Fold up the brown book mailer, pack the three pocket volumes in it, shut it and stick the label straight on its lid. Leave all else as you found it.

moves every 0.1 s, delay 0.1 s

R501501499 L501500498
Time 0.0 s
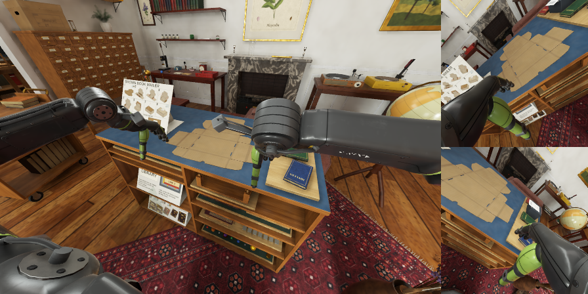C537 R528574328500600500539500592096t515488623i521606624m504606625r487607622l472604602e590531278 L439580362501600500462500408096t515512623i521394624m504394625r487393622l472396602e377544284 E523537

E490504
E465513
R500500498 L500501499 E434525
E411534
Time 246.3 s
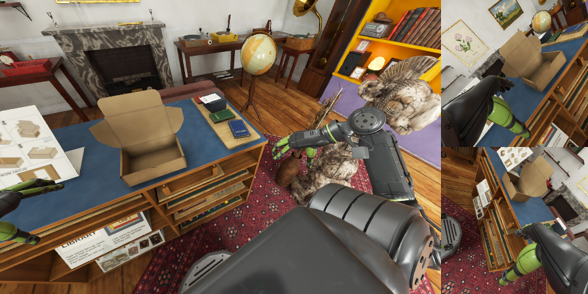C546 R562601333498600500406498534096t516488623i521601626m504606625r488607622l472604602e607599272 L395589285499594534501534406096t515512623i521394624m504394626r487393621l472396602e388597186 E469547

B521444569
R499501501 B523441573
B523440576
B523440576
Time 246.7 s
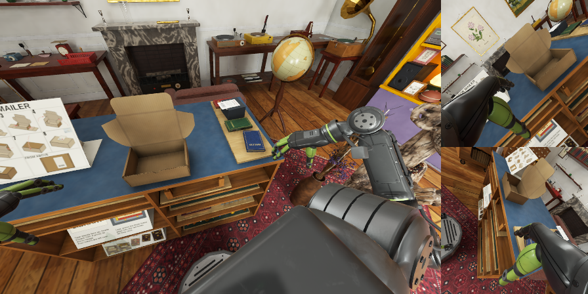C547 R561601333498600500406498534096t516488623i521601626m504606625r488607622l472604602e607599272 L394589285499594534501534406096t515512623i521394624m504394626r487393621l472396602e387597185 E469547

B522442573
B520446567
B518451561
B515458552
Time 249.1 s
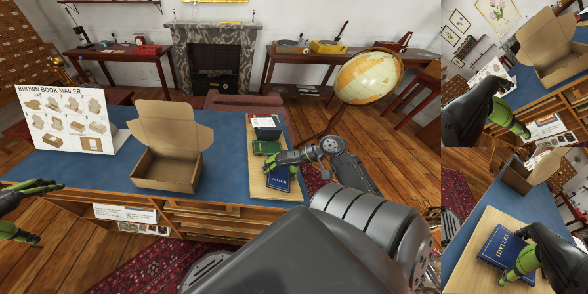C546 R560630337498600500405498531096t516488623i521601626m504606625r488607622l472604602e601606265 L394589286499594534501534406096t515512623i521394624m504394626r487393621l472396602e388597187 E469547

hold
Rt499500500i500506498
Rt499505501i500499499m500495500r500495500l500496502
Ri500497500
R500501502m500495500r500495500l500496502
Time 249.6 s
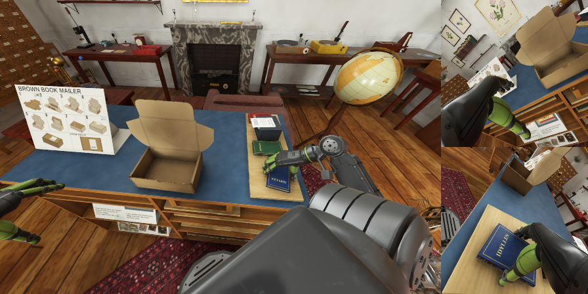C546 R560630337498600501405498531096t515489623i521601626m504604625r488603622l473601604e601606265 L394589286499594534501534406096t515512623i521394624m504394626r487393621l472396602e388597187 E469547

Rt500509501i500505498m500494500r500495500l499495503
Rt500504501m500495500r500495500l499495502
R501502501m500495500r500495500l500496502
Rm500495500r500495500l500495502
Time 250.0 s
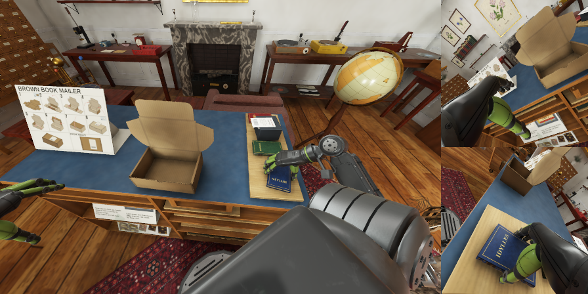C546 R560629337498600500405498531092t515492624i521600626m504597625r488597622l472593608e601606265 L394589286499594534501534406096t515512623i521394624m504394626r487393621l472396602e388597187 E469547

R500502501m500495500r500499500l500491501
Rt500511502i501500500m500498500r500499500l500504498
Rt501530502i500491502m500495500r500497500
Rt502547499i500482503m500490500r500494501
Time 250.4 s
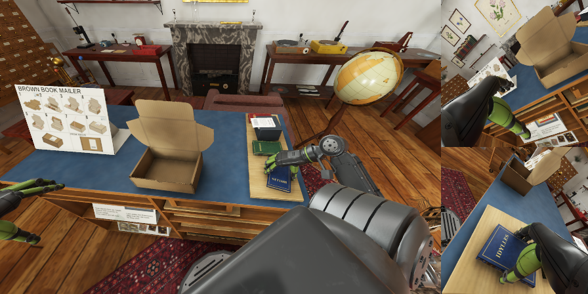C546 R560629337498600500405498531089t515493624i521599626m504595625r488596621l472591608e602606265 L394589286499594534501534406096t515512623i521394624m504394626r487393621l472396602e388597187 E469547

Rt502550497i499480503m500487500r500493501
Rt502549496i499479502m500486499r500492501
Rr500493500
Rl500500501
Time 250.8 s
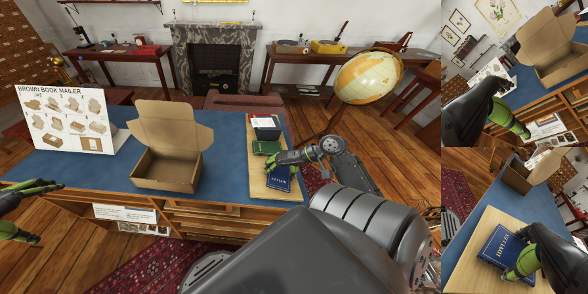C546 R560629337499600500405499531085t515496625i520597627m504595625r487596622l473596606e602606265 L394589286499594534501534406096t515512623i521394624m504394626r487393621l472396602e388597187 E469547

Ri500481502m501485499e495506499
Re488512501
Rt501547496r501491501e484516502
R500497502
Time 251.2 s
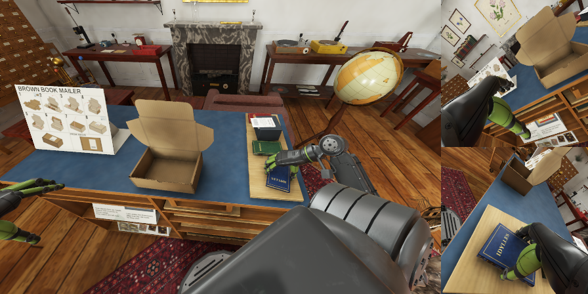C546 R560629337499600500405499531084t516497625i520597627m504596625r487596621l473594608e598610266 L394589286499594534501534406096t515512623i521394624m504394626r487393621l472396602e388597187 E469547

R500486501
R500474501
R500464502
R497460502t499547496r501492501
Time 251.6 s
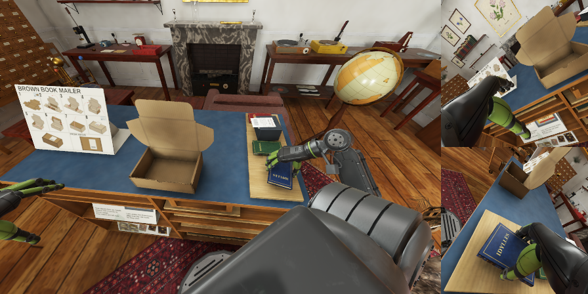C546 R560618337498600501405498532084t516497625i520597627m504596625r487596622l473594608e600608270 L394589286499594534501534406096t515512623i521394624m504394626r487393621l472396602e387597187 E469547

R491460502499500499500e508488527
R476470504498503497500
R459484505497506495500
R447495506497507494500
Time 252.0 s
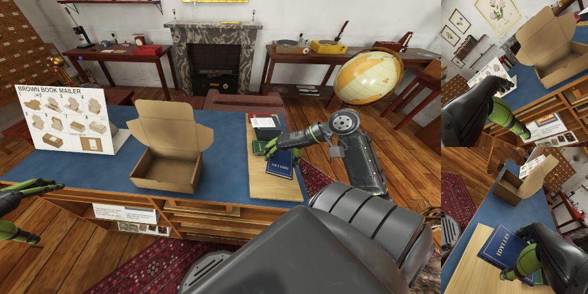C546 R550606338503600498407503536084t516497625i520597627m504596625r488596622l473594607e603603282 L394589286499594534501534406096t515512623i521394624m504394626r487393621l472396602e387597187 E469547

R444499506497507494500
R447500504497507495500
R451501501498506497500
R454501499499504498500t498546496
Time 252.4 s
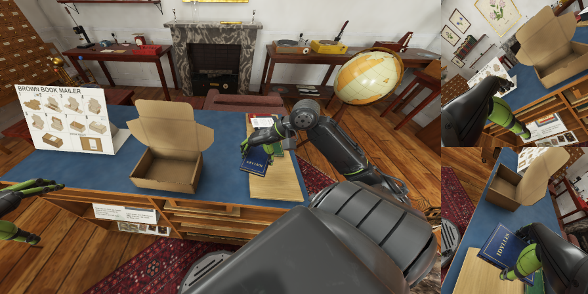C546 R528605339511599494411513544084t516497625i520597627m504596625r488596622l473594607e604589302 L394589286499594534501534406096t515512623i521394624m504394626r487393621l472396602e388597187 E469547

R458501497500503499500e488473541
R461502496500503500500e476495535
R459502495500503501500e459519533
R452502493500503501500e444529533
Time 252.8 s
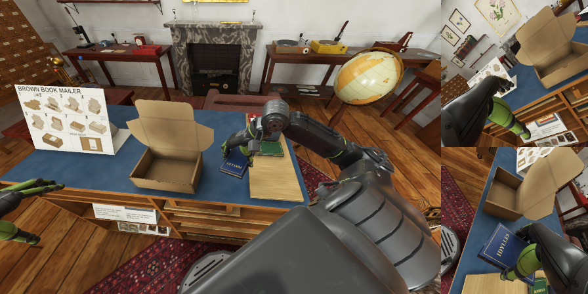C546 R511605337512599493414514549084t515497625i521597627m504596625r488597622l473594607e594587317 L394589286499594534501534406096t515512623i521394624m504394626r487393621l472396602e388597187 E469547

R447501492500503501500e434528532
R445500492500503500500
R447501493501506500500e438506527
R452501497502512501500e449491525
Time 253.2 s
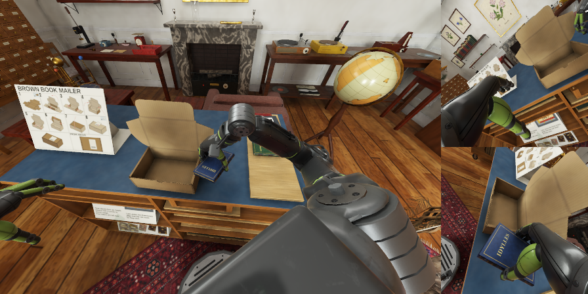C546 R488605333512599492417514554084t514497625i521597627m504596625r488597622l473594607e568595329 L395589286499594534501534406096t515512623i521394624m504394626r487393621l472396602e388597186 E469547

R459502502502517502500e455488520
R467502505502518502500e461487516
R473502506502518501500e466484515
R476502508503519501500e469480514
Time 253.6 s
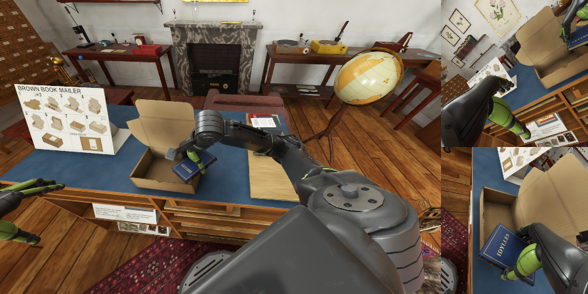C546 R473606334508599493434511574084t514497625i521597627m504596625r488597622l473594607e552590336 L395589286499594534501534406096t515512623i521394624m504394626r487393621l472396602e388597187 E469547

R478502508503519502500e471480512
R480502508503519502500e471479510
R480503508502519501500e470478509
R481502509502519501500e469477507
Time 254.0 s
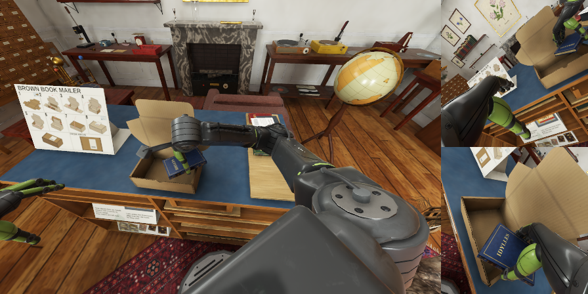C546 R464606337505600495457506590084t514497625i521597627m504596625r488597622l473594607e542582341 L395589286499594534501534406096t515512623i521394624m504394626r487393621l472396602e388597187 E469547

R481502509502519501500e470477506
R481502509502519501500e469477504
R480502508503519501500e467476502
R480502508503519501500t501546496r500492501e465476499
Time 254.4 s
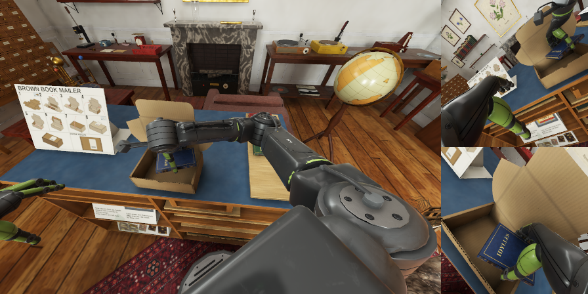C546 R455607340502600498484502599084t514497625i521597627m504596625r488597622l473594607e530573342 L395589286499594534501534406096t515512623i521394624m504394626r487393621l472396602e388597187 E469547

R481502508503519501500e466476497
R481502508502519502500e467476495
R484501508502516502500e471479494
R491501505
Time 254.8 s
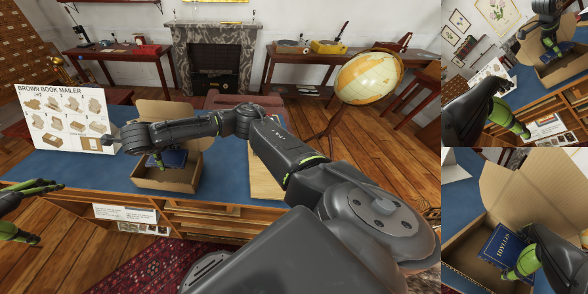C546 R447607344500600502511498599084t515497625i521597627m504596625r488597622l473594607e518564341 L395589286499594534501534406096t515512623i521394624m504394626r487393621l472396602e389597187 E469547

R498501502500502500500
hold
hold
hold
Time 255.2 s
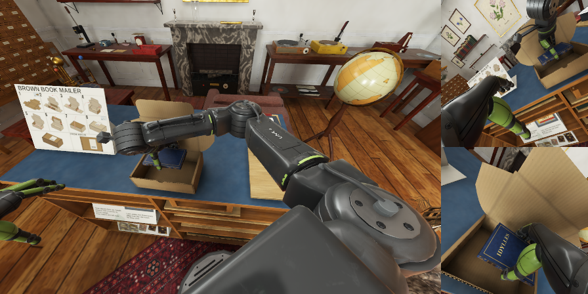C546 R447607344500600502513498599084t515497625i521597627m504596625r488597622l473594607e517564341 L395589286499594534501534406096t515512623i521394624m504394626r487393621l472396602e388597187 E469547

hold
R500501503
hold
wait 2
R500516501e495494499
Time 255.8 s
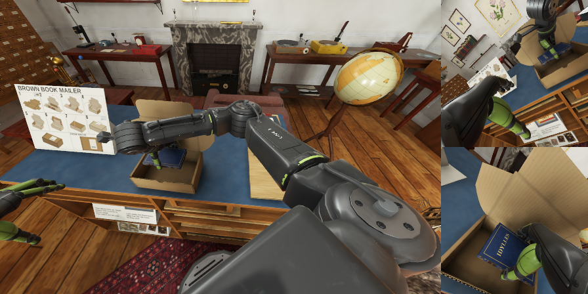C546 R447607344500600502513498599084t515497625i521597627m504596625r488597622l473594607e517563341 L395589286499594534501534406096t515512623i521394624m504394626r487393621l472396602e389597187 E469547

R500531502500501500500e495493499
R501537502e494498498
R501535501e494506497
R501535501e494512496
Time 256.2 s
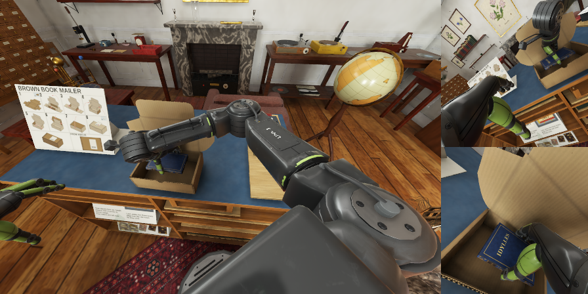C546 R447619344500600502514498599084t515497625i521597627m504596625r488597622l473594607e516564340 L395589286499594534501534406096t515512623i521394624m504394626r487393621l472396602e389597187 E469547

R500532501e496513496
R500525501e495510496
R501517502
R501511501
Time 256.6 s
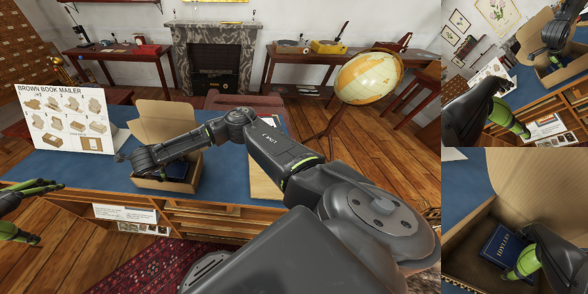C546 R447631344500600502514498599084t515497625i521597627m504596625r488597622l473594607e515569339 L395589286499594534501534406096t515512623i521394624m504394626r487393621l472396602e389597186 E469547

R500509501
R500506501
hold
hold
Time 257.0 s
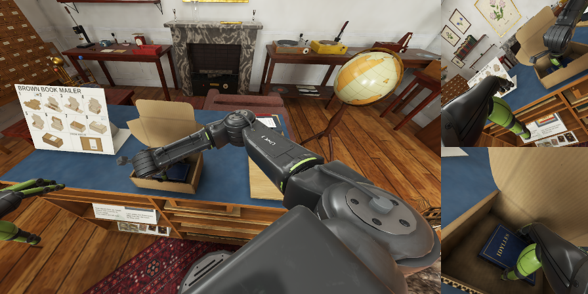C546 R446632345500600502514498599084t515497625i521597627m504596625r487597622l473594607e515570339 L395589286499594534501534406096t515512623i521394624m504394626r487393621l472396602e388597187 E469547

R500501502
hold
R500502501
hold
hold
